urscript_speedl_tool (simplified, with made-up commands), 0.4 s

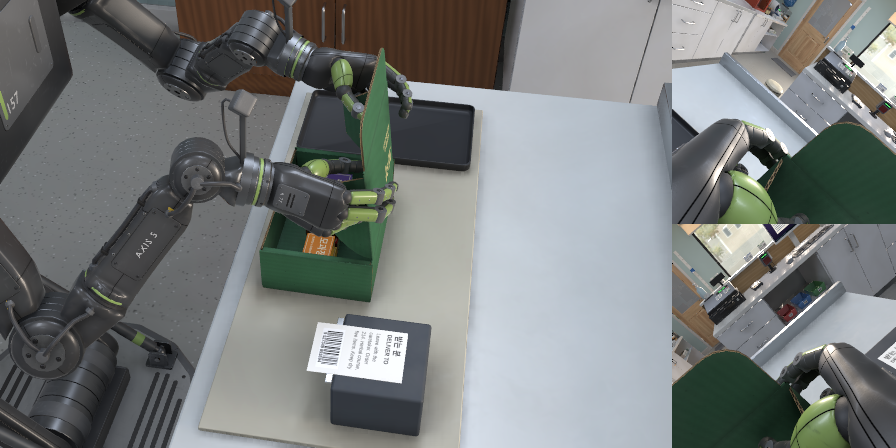R 50 723 836, 72 31 62, 64 6 -77, 45, tips 15 17 124, 24 77 125, 6 77 125, -10 40 66, -21 39 60. L 75 726 988, 49 30 -82, -84 -7 -53, 45, tips 15 -17 124, 23 -77 125, 7 -76 125, -10 -41 66, -21 -39 60. Base. Camera 925, 0 69 72, 100 -1 0

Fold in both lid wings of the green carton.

right: speedl(in_tool([-0.077, -0.047, -0.016, 0.00, 0.02, -0.02]), a=5)
right: rq_move(136)
right: set_thumb([0.000, 0.000, 0.000])
right: set_index([0.000, 0.000, 0.000])
right: set_middle([0.000, 0.000, 0.000])
right: set_ring([-0.003, -0.002, 0.000])
right: set_little([0.000, 0.000, 0.000])
left: speedl(in_tool([-0.076, 0.049, -0.019, -0.02, 0.00, 0.00]), a=5)
left: rq_move(136)
left: set_thumb([0.000, 0.000, 0.000])
left: set_index([0.000, 0.000, 0.000])
left: set_middle([0.000, 0.000, 0.000])
left: set_ring([0.000, 0.000, 0.000])
left: set_little([0.000, 0.000, 0.000])
set_base([0.000, 0.000, 0.000])
